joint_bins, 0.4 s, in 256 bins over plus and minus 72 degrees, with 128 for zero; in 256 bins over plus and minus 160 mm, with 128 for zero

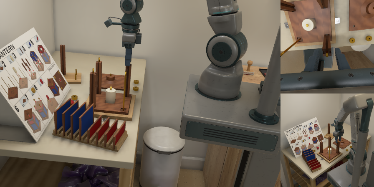R joints 20 16 5 129 -3 35 -21, 417 -99 184, 0 0 -100, 14 -99 0, 37. Torso joints 549. Base. Camera 171 1045 619, 14 -89 -44, -98 -20 8

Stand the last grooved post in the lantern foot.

131 135 133 103 119 143 97 85 128 128 128 128
